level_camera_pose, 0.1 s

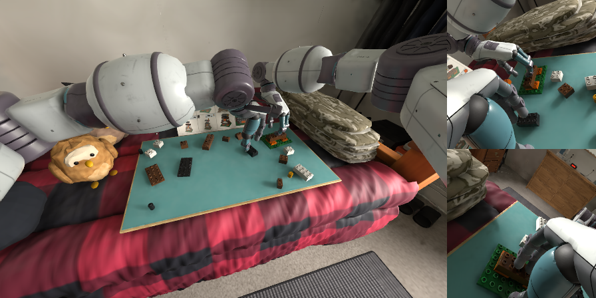R 245 407 596, 2 100 -3, 37 -3 -93, 39, tips 21 27 153, 34 85 154, 10 87 152. L 92 320 395, 0 100 0, -51 0 -86, 45, tips 21 -25 153, 33 -90 154, 9 -91 155. Camera 481, 0 67 74, 100 0 0
R561602399502600497537497407039t500500500i500500500m500500500 L523580349500600500449500414045t500500500i500500500m500500500

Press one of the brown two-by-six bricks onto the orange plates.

R561606399501600500536500407046t500499501i500510502m500504505 L524581349500600500447500415045i500500501
